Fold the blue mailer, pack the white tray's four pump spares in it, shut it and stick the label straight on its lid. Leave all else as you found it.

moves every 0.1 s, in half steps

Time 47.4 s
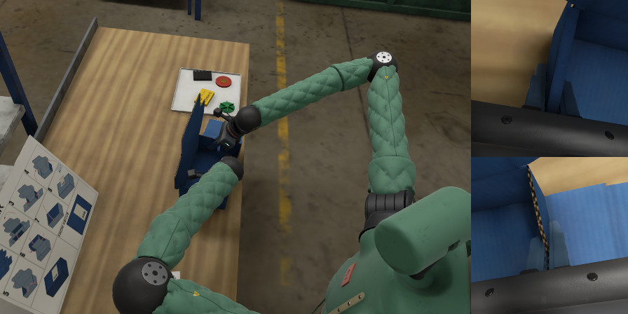C550 R503786501444582509517500599002e648712541 L492787443454589509519500598010e477693327

hold
R501500501500502500524
hold
hold
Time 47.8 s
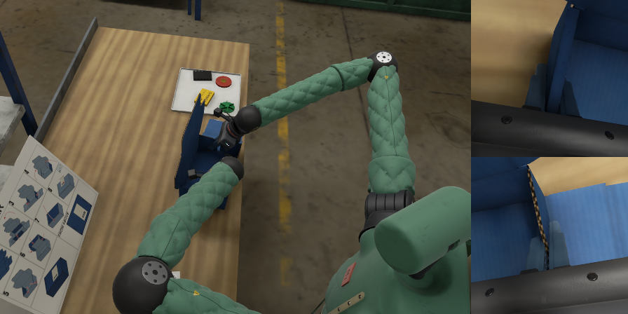C550 R503786502444582509517500599010e648712541 L492787443454588509519500598010e477693327

hold
R506492497 L499502496
R523464493498500489500 L499506496
R540432491497500476500 L499508496
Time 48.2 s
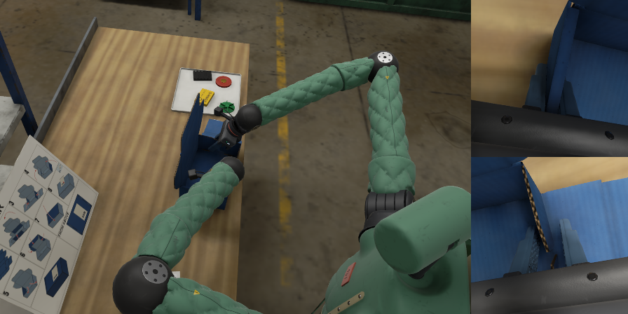C550 R505783502447585509517501598026e649711541 L492787443453588509519500598010e477692327

R539412489496500469500 L499504496
R532412490495500464500e474434486 L498498491
R521430497494500463500 L494496473
R514452504494500463500 L492498456e497492476
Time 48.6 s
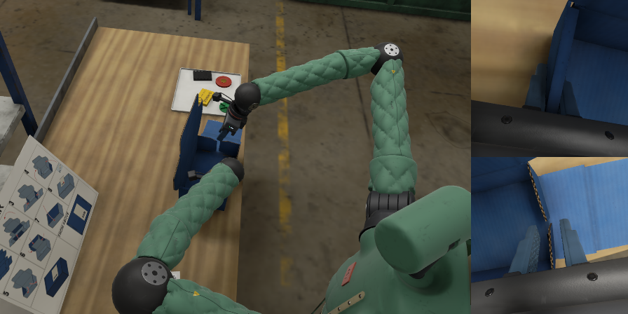C550 R511767501469595505518500598026e647699538 L492787441453588508518500598010e476692325

R516472509493500466500 L495504464
R523482520495500467500 L499510484
R526494550495500470500 L499512496
R519500569494500473500
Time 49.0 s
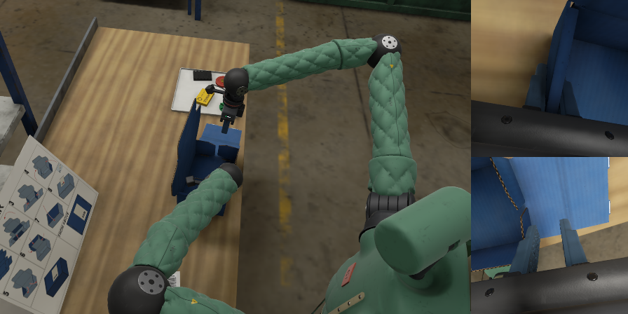C550 R515764507492600501518500598026e642692536 L491787436454588508518500598010e476691322

R512500549498500483500
R505496517
R503496497501500499500
hold
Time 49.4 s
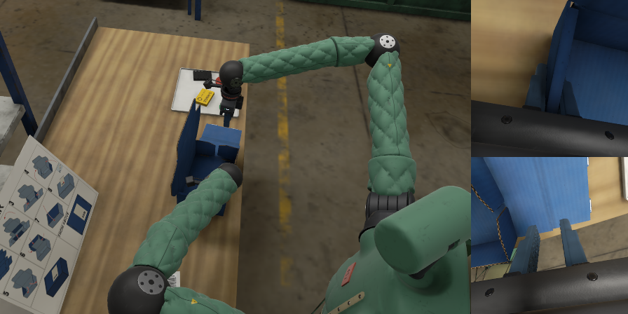C550 R517764513500600500517500598026e640691536 L491787436454588508518500598010e476691322

R500498503500500500474
R497512535
R495528566
R494540578500498500500
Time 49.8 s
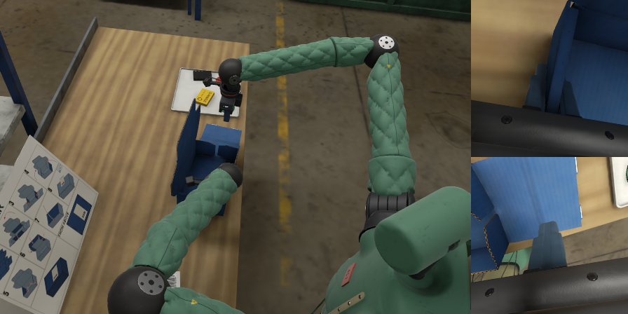C550 R516767521500600499517500598000e640693536 L491787436454588508518500598010e476691322

R496544576
R500556557
R502572536e482530510
R504572526
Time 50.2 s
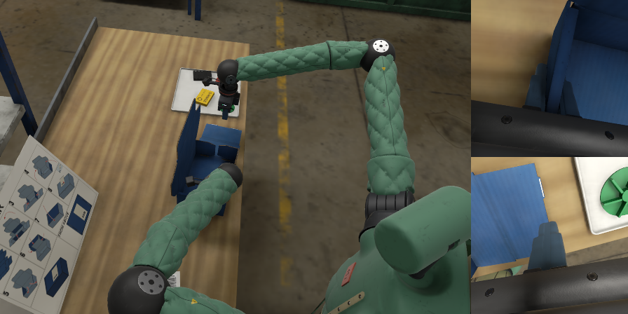C550 R515781534500600499517501599000e639699538 L491787436454588508518500598010e476691322

R505558517
R503536506
R502518496
R499506484
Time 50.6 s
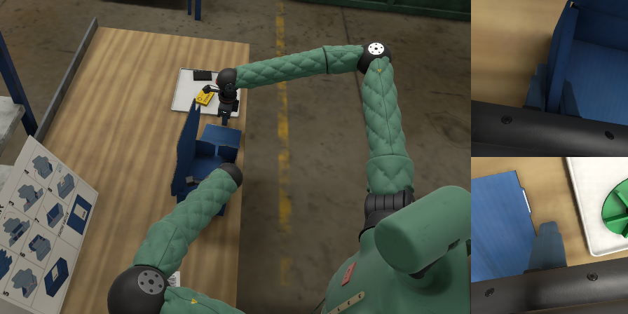C550 R516790536500600500517500599000e638702539 L491787436454588508518500598010e476691322

R498498477
R500494479496500501500
R499488487487500504500
R499482487474500504500
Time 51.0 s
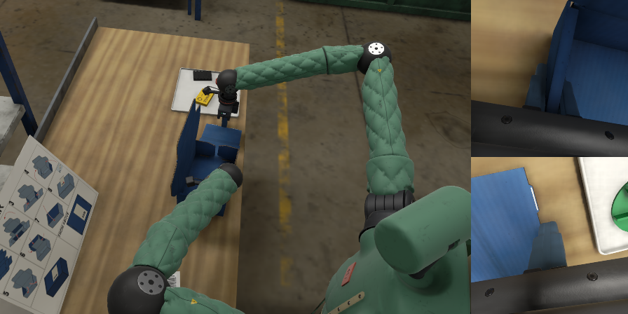C550 R516790534500600498517502599000e639702539 L491787436454588508518500598010e476691322

R498478486466500507500
R499476484463498506500
R500476482460498506500
R498480480463500506500
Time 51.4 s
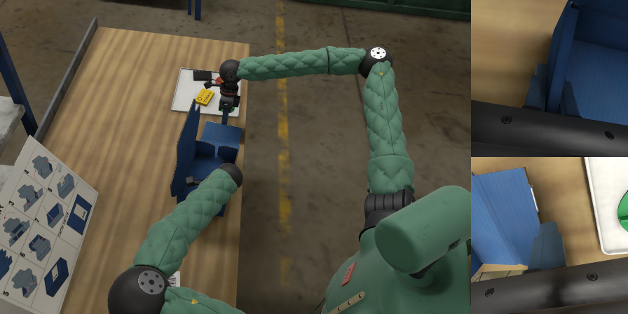C550 R515786533496597475516525595000e642708541 L491787436454588508518501598010e476691321

R498486480466500507500
R497492470466500507500
R495494461464500505500
R495478459471500504500
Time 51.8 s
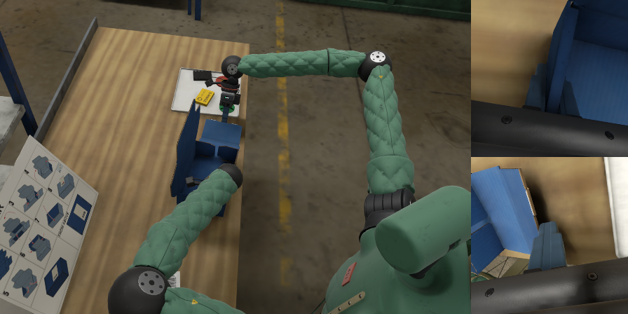C550 R514783529492586450515551585000e643712542 L491787436454588508518501598010e476691321

R498454467484500503500
R498438467
R496436463
R494438452
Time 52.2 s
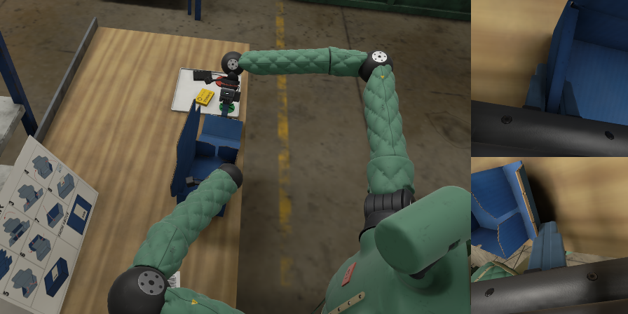C550 R513774523490582444514557581000e644711541 L491787436454588508518501598010e476691321

R494450449499500501540e485486498
R496470466497500500540e483492499
R499488487499500499540
R500496494500500500540
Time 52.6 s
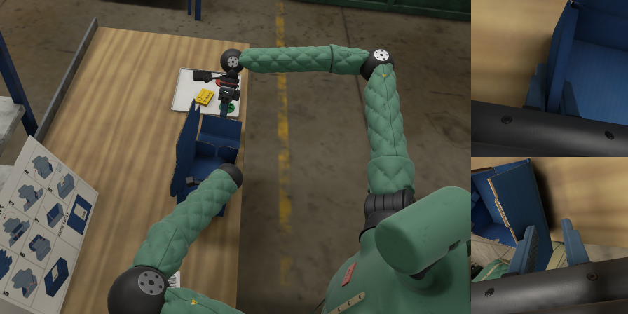C550 R512766515491582443514557581040e644709541 L491787436454588508518501598010e476691322

R502496496500500500520
hold
R499496493500500503500
R488492468501506510500
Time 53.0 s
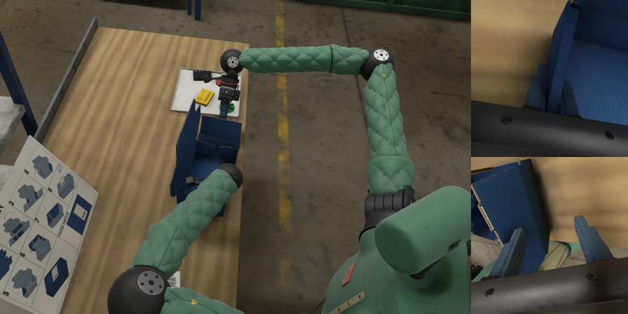C550 R512766515491582443514557581060e644709541 L491787436454588508518501598010e476691322

R478488442503512516500
R473492428505514520500
R473500428505514520496
R474508435507514520500
